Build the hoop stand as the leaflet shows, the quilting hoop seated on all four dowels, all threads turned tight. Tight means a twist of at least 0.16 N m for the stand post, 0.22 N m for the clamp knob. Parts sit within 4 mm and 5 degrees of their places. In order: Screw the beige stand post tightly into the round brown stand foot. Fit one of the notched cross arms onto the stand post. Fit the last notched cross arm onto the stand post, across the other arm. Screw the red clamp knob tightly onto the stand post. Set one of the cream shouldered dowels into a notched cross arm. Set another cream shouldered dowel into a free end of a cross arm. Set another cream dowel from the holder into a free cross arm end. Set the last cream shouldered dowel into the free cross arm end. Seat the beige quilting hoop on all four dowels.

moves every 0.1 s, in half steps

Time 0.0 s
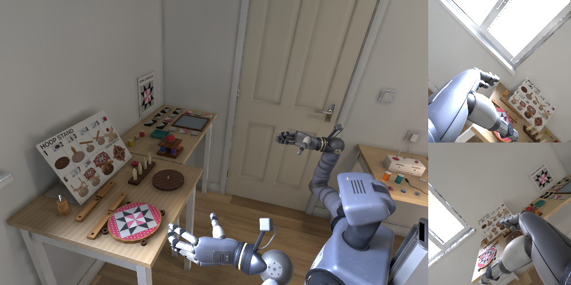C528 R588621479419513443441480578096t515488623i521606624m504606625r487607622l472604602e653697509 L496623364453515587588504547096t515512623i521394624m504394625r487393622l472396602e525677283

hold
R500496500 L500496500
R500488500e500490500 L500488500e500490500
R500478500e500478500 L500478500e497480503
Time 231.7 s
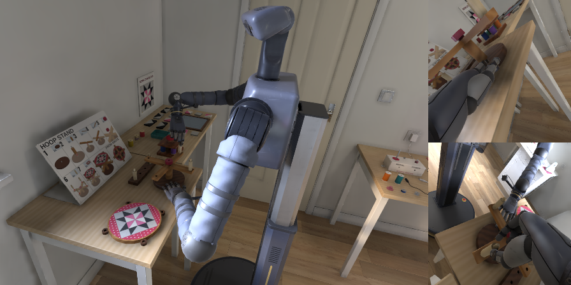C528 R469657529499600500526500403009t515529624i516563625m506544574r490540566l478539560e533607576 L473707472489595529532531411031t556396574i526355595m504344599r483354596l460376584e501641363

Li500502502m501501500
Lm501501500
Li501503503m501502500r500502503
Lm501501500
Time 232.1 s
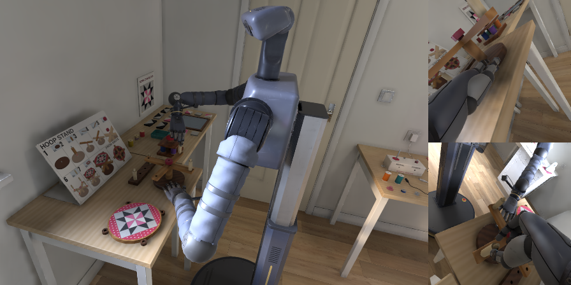C528 R469657529499600500526500403009t515529624i516563625m506544574r490540566l478539560e533607576 L473707472489595529532531411032t556396574i527355594m504343598r483353595l460376584e501641363

Lm500500498r499502503
R497500503 Lm500501499r499503504
L501510497m500502501r499504505
R498500501 Lm500503503
Lm500503504
Li500504505m500503504
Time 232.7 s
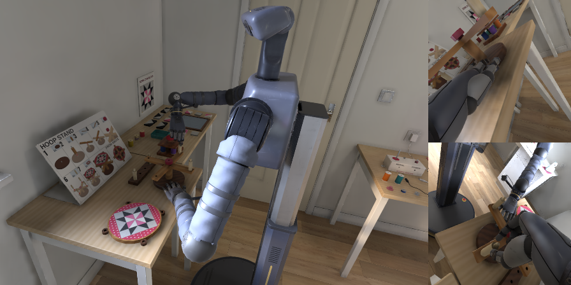C528 R469657529499600500526500403009t515530624i516563625m506544574r490540566l478539560e533607576 L473707472489595529532531411031t556396574i527355595m504345597r482353595l460376584e501641363

Lm500504505r500504505
R497500499
Li501505506m500504505
Li501505506m500504506
Rt500505500i500498501 Li501505506
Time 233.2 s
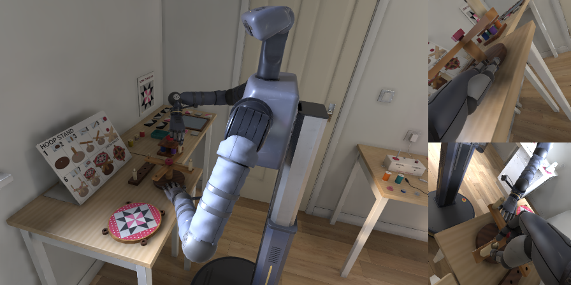C528 R468656529499600500526500403009t515530624i516563625m506544574r490540566l478539560e532607576 L473707472489595529532531411031t556396574i527356596m504345599r482354596l460376584e501641363

Rt500506500i500497501 Li500505506m500504506
Rt500506500i500495500 Lr500504504
Rt501500500i500493500 Lm500505506
Rt500498500i500493500 Lm500505507r500503503
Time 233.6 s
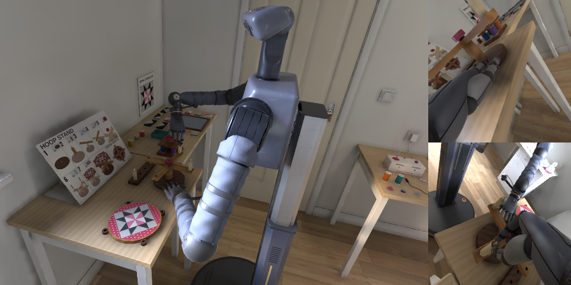C528 R469656529499600500526500403002t515534625i516558626m506544574r490540566l478539560e532607576 L473707472489595530532532411030t556396574i527356597m504345600r482355597l460376584e501641363

Rt501504499i501496499l500500499 Li501504505m500506507r500505505
Rt501511497i501495497m500500497r500500497l501501498
Rt501509498i501495497l501500497 Li501504504m500504505
Rt500508498i501492497m500500497r500500497l501500497 Li501504505m500505506
